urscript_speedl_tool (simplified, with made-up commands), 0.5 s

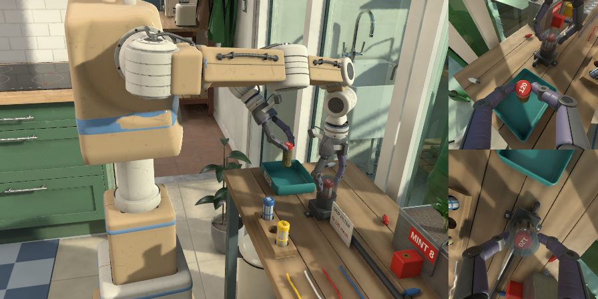R 295 575 989, 0 100 0, 82 0 57, 43, tips 0 -30 146, 0 30 146. L 206 543 1166, 61 66 -44, -58 0 -81, 24, tips 0 20 146, 0 -20 146. Base. Camera 671, 1 44 90, 100 -2 0

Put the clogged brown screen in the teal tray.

right: speedl(in_tool([0.001, 0.002, 0.000, -0.01, -0.01, 0.11]), a=5)
right: rq_move(198)
right: set_thumb([0.000, 0.000, 0.000])
right: set_index([0.000, 0.000, 0.000])
left: speedl(in_tool([0.000, -0.001, 0.000, 0.00, 0.00, 0.00]), a=5)
left: rq_move(237)
left: set_thumb([0.000, 0.000, 0.000])
left: set_index([0.000, 0.000, 0.000])
set_base([0.000, 0.000, 0.000])
